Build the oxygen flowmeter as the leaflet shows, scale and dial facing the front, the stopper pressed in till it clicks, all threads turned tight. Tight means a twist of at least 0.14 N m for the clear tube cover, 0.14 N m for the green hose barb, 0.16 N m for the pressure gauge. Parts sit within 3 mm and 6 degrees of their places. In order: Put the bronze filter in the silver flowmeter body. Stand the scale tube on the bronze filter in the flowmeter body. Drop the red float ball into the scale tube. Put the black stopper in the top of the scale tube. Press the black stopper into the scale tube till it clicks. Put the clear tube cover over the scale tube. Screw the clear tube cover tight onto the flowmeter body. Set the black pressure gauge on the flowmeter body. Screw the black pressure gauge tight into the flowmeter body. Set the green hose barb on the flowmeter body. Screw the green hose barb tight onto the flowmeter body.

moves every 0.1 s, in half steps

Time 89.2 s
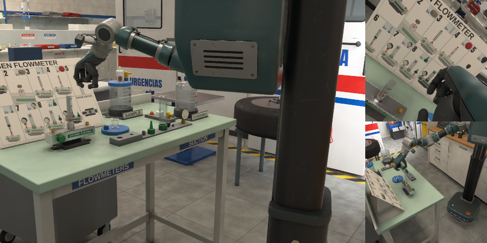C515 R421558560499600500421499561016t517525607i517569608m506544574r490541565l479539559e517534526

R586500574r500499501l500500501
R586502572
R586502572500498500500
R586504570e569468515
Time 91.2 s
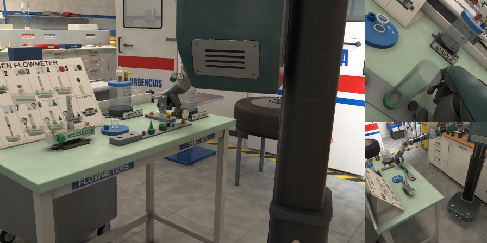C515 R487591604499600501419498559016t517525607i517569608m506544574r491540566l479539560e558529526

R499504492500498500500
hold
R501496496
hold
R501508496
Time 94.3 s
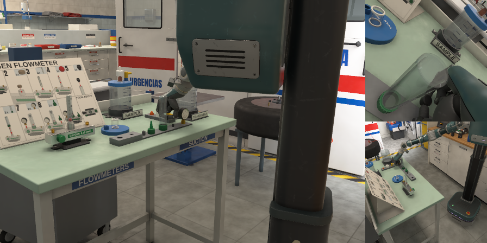C515 R485594609499600501420499560005t518532607i518560608m507544568r491540560l480539554e550532527

R435424514500504500500m500500497r500501497l500501498
R423426488500504500500
R418434465500506500500t499503498m500500497r500501498l500501498
R416442453
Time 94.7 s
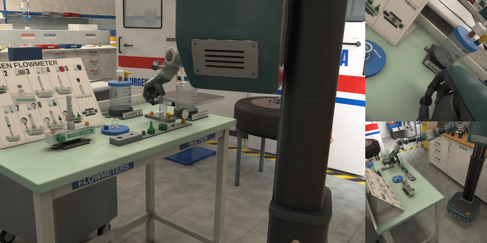C515 R470579609499600501422499563005t518532607i518560608m507544565r491541557l479540552e542528530

R416452441502504500500
R417456435502504500500m500501499r499501499l500501499
R420460429500504502500
R420462427500504502500
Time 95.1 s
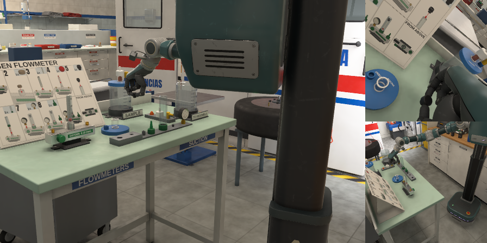C515 R453571597499600502424498565005t517532606i518560608m507544563r490542556l478541551e538529530

R423466423498504500500r500502499e462506498
R425468422500504500500
R425470420500504500500
R426474418500504500500
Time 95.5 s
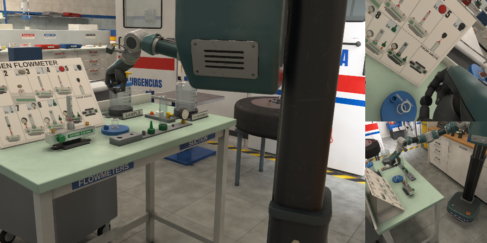C515 R437564582499600501426498567005t517532606i518560608m507545563r490543555l478542551e530531530

R426476418500504500500
R428476416500504500500
R430478414500504500500
R430480412500504500500
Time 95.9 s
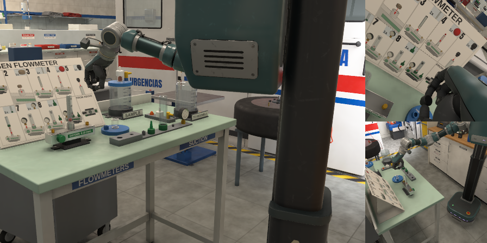C515 R422560565499600501428499569005t517532606i518560608m507545563r490543555l478541551e518534526

R434484413500504500500
R440486418500504500500
R454492430500504500500
R470496447500504502500
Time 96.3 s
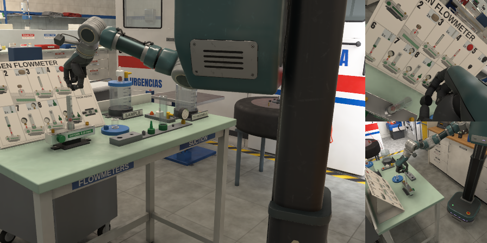C515 R410558549499600501430499572005t517532606i518560608m507545563r490543555l478541551e506536521

R486500470
hold
hold
hold
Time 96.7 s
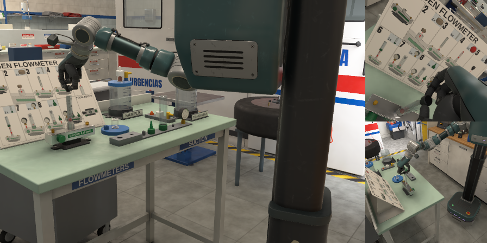C515 R408558546498600500431498572005t517532606i518560608m507545563r490543555l478541551e504537520

hold
R503510496498500500500
R505520497498500502500
R505526497
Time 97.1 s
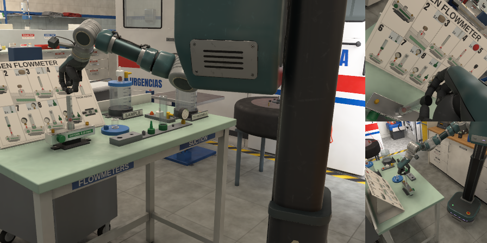C515 R408561546498600499431499572005t517532606i518560608m507545563r490543555l478541551e505538520

R502520498
R500512498
hold
hold
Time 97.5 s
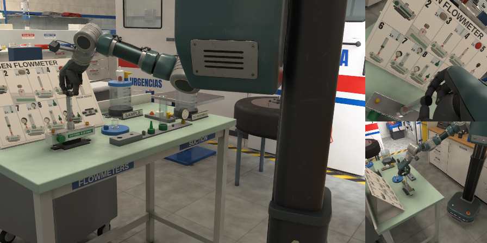C515 R408563546497600499431499572005t517532606i519560607m507545563r490543555l478541551e506539519

hold
hold
hold
hold
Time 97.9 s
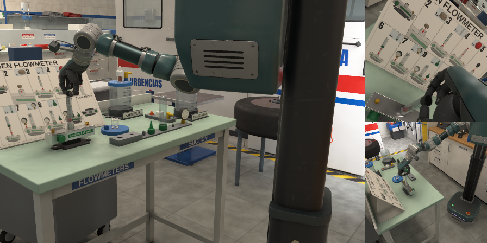C515 R408563546497600499431499572005t517532606i519560607m507545563r490543555l478541551e505539519

Rt500501499i500497499
Rt501500500i500499500
Rt500499500i500501500
Rt500498500i500502500
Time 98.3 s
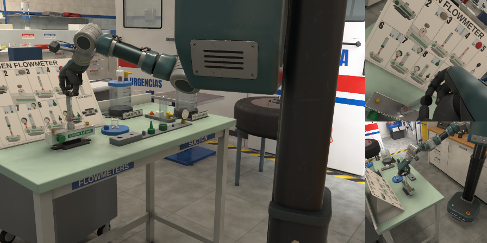C515 R408563546498600499431499572007t518531606i518562608m507545563r490543555l478541551e506539519

Rt499497500i500502499
Rt500497501i500502500
Rt499495500i499505500m500499504r500498504l500499503
Rt500497500m500500506
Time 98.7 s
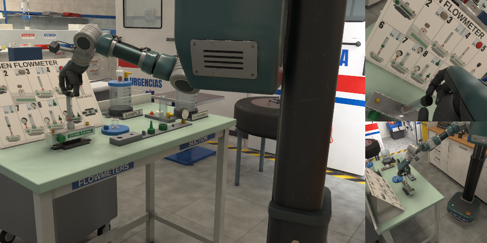C515 R408563546498600499431499572013t517526607i518566607m507544565r490542558l478541552e506539519

Rm500500506r500498507l501498506
Rm500500506r500500504l501499503
R502486498m500499505r500500504l500500502
R500468498l500500502
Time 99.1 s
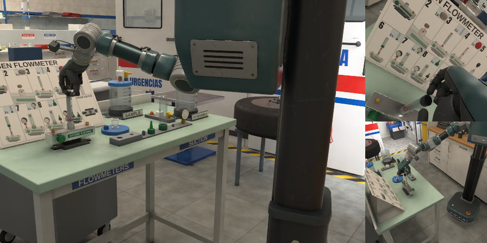C515 R408562546498600499431499572015t517526607i517567607m507543573r490541563l478540556e506539519

R501464496r500500502
R501478496m500500501r500500502
Rl500500502
Rr500499501
Rr500499501l501500501
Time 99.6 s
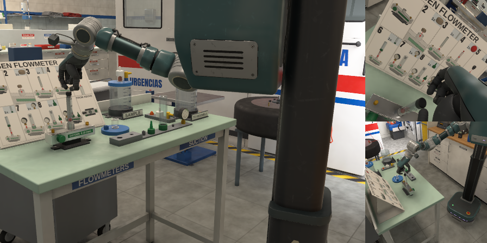C515 R408558546498600499431499572014t517526607i517567607m507543574r490540566l478539559e504538520

Rt500503500i500498501
Rt500505500i500496501
Ri500495500
Rt500503500i501495500
Rt500502500i501495500
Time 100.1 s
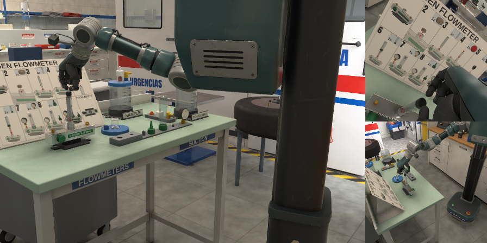C515 R408558546498600499431499572007t517530607i518563608m507543574r490540566l479539559e504538520

Rt500502500i500495500
Rt500502500i500495500
Rt500503500i500495500
Rt500503500i501495500
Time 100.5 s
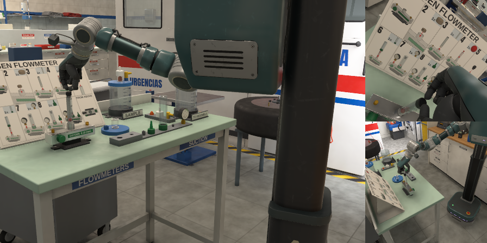C515 R408558546498600499431499572001t517533607i518557608m507543574r490540566l479539559e504538520

Rt500504500i501495500
hold
Rt500503499i500497499
Rt500503499
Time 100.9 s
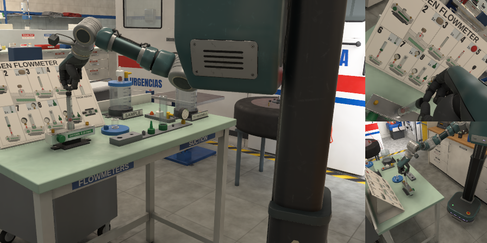C515 R408558546498600499431499572000t517538607i519551608m507543574r490540566l479539559e504538520

R500504498t500504500
R500512498t500504500
R503522496t500505500
R503526496t501502499i501497499m500500499r500500499l500500499
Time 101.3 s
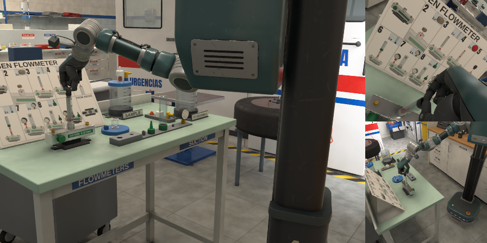C515 R408560546497600500431498572000t517541606i519552607m507543574r490540566l479539559e505538520

R503538496t502510494i502489494m500500497r500500497l500500498e508506499
R502548498t503518487i504481487l500500497
R503554496t505523483i505478483m500500497r500500497
R505558497m500500497r500500497l501501498
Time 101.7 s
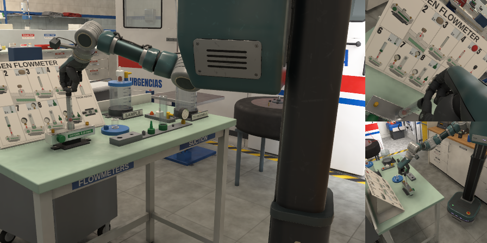C515 R407560546494600500431496572000t517541604i520551605m507543571r490540563l479539556e505538520

R505560497m500500497r500500497l501501498
R505556497i505478485m500500497r500500497l501501498
R503540496m500500497r500500497l500500498
R503520494m500500497l500500498
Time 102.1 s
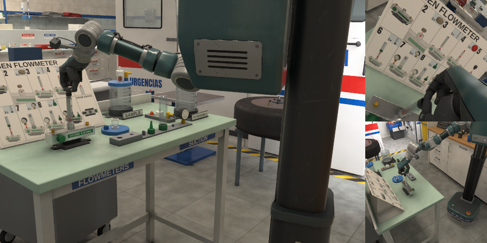C515 R408560546495600500431497572000t517541604i520551605m507543567r490540559l479540554e505538520

R505500497m500500497r500501498l500500498
R507482497m500500497r500501498l500501498
R509468497i505479483m500501498
R512460498t505523484i505481484r499501499l500501499
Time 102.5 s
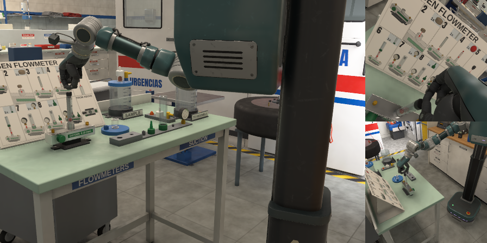C515 R408557547498600499431499572000t517540606i520550607m507544563r490541557l478541552e505537521

R510470498t504521486i504483486r499502499
R506486499
Rt504519487i504484487m500500501r500501500l500500501
Rr500500501
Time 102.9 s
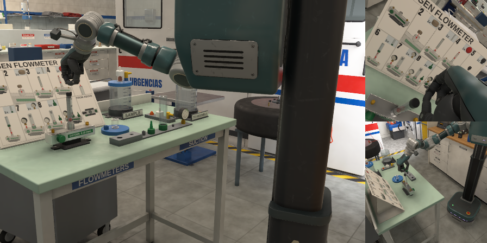C515 R409554547498600499431499572000t517541606i519550608m507544564r490542557l478542552e505536522

hold
Rt503516489i503487489m500501497r500501498l500501498
Rt503512491i503490492
Rt502508494i502494495
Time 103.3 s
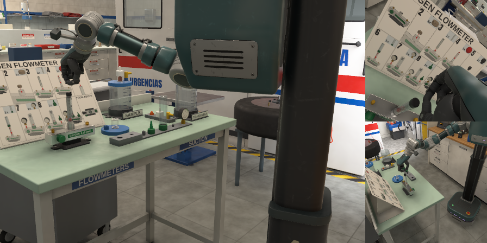C515 R409554547498600499431499572000t517541606i519550607m507545561r490543555l478543550e505536522

Rt502505495i502496496m500501497r500501498l500501498
Rt501500499i501501500r500501498
Rt500500499i500501500m500500501r500501500l500499500
Rt500497502i498504504l501499501
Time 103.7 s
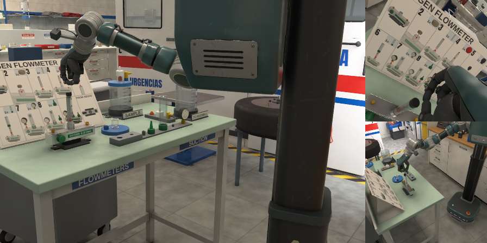C515 R409554547498600499431499572000t517540605i520552607m507546560r490544554l477543549e505536522

Rt501486513i497517515m500499505r500499501
Rt499467519i496540519m500499505r500498504l500499501
Rt498458515i497547510m500497508r500497507l501498505
Rt500464505i499533501m499500506r500498510l501497505
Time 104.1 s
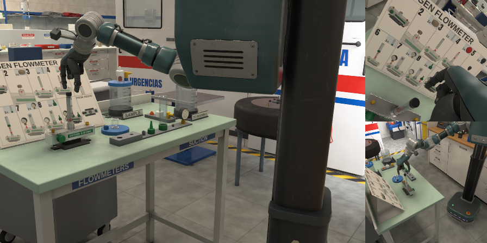C515 R409554547498600499431499572053t516502625i516596626m507543568r490541560l478541553e505536522

Rt499480499m499500506l501498507
Rt499490498i500506499m500500505
Rr500500502l500500504
R505498497t499504501i499499500m500500502
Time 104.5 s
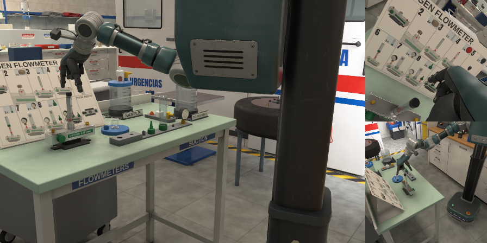C515 R409554547498600499431499572071t515487623i516605624m506543574r490541566l478539559e505536522

R525502508497504508500t499511501i499494501
R553508522494512515500t499511501i499489501
R586510535491516521500t500512500i500490500
R605508542488516523500t500512500i500493499
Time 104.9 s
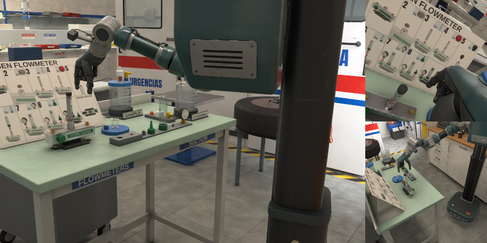C515 R421556552487599495437495578050t515502624i515591626m506544574r490541566l478539559e517538524

R615506544488514523500t500512500i500492499
R615506542488514523500t500513500i500489500
R613504540490516523500t500510500i500488500
R613504540490516523500t500503500i500495500e628492481
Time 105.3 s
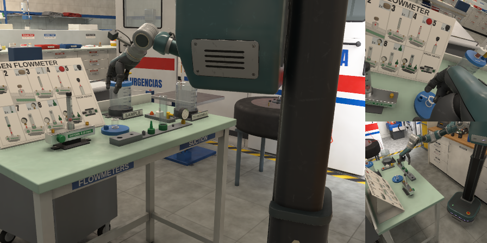C515 R443556561470595491446491584030t515516624i515579626m506544574r490541566l478539559e546536526

R613506540489514521500t500502500i500495500e613510463
R613508542489514521500t500502500
R613510544489516521500t501506499i501491499r500500499
R614512546488516523500t501500500i500499500
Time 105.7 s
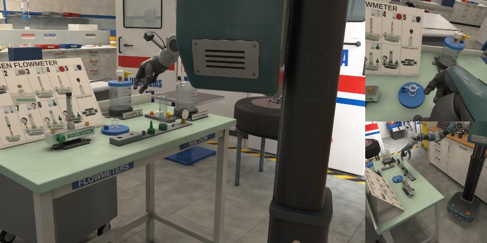C515 R465557569455588487456490589023t515520624i516572625m506544574r490541566l478539559e566541516

R614514546490516523500t500499500
R614518548491516521500
R608524549491516521500r500500501
R603530552488516523500
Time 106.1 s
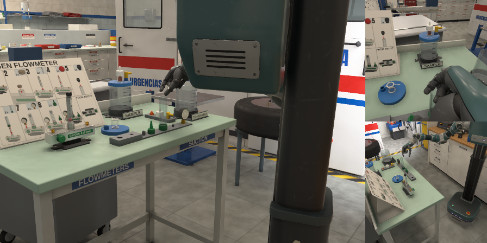C515 R487561580440579487468491594026t515518624i515575626m506544574r490540566l478539559e576548503

R590546556488516523500
R574560560488516523500t500501500
R537574552491516521500
R500580542491516521500
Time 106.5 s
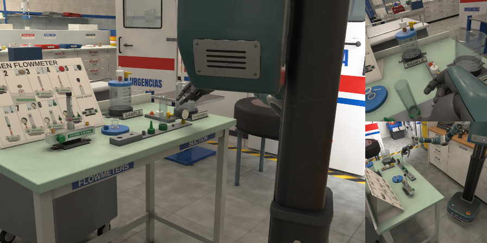C515 R499573591427567488479494598026t515518624i515575626m506544574r490541566l478539559e575553498

R476568525491516521500
R474546512491516521500
R484522502494510515500
R492508499
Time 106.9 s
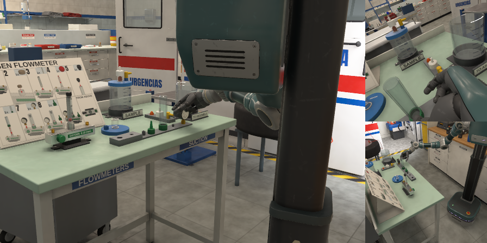C515 R495582595418557491488498599026t515519624i515575626m506544574r490541566l478539559e566559496

hold
R500498498
hold
R494504497500502500500
R475516494
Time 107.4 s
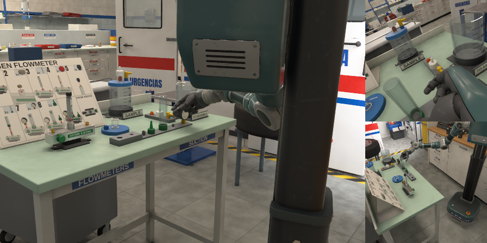C515 R494582595418557492489498599026t515519624i515575626m506544574r490541566l478539559e566559496

R461528492
R458526494
R466522495
R475516494
